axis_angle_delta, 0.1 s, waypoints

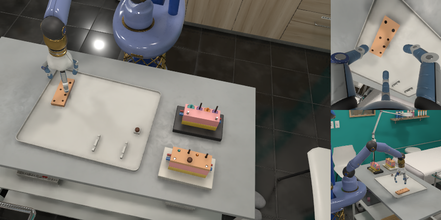R 524 -181 911, 3 -6 -100, -4 100 -7, 88, tips 0 -52 146, 45 26 147, -45 26 146. Base. Camera 1162 271 1805, -56 -3 -83, -20 98 9

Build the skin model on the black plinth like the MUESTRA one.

position: -0.4 -1.3 -3.3; rotation: 0.85 0.34 0.41 1.6; gripper: 8.8; thumb: 0.0 0.0 0.0; index: 0.0 0.0 0.0; middle: 0.0 0.0 0.0
base: 0.0 -0.1 0.0
